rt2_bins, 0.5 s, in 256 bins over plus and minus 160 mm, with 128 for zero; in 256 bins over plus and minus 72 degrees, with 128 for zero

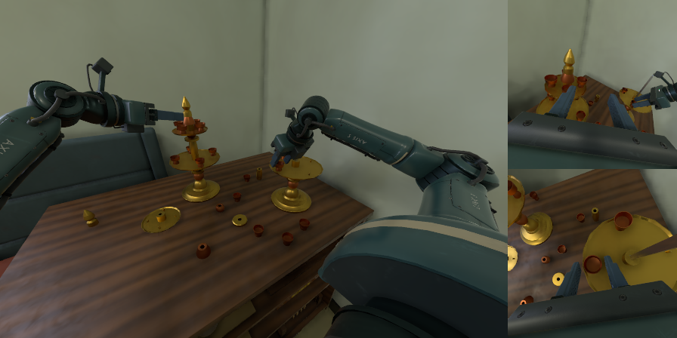R 442 -449 191, 53 -11 -84, -21 -98 0, 44. L 616 -181 347, 31 -92 -24, -95 -32 2, 60. Base. Head -39 29. Camera 100 -57 441, 68 -55 -48, -63 -78 0

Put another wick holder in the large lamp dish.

0 64 149 140 128 128 150 146 128 128 128 128 128 128 116 128 128 128 128 128
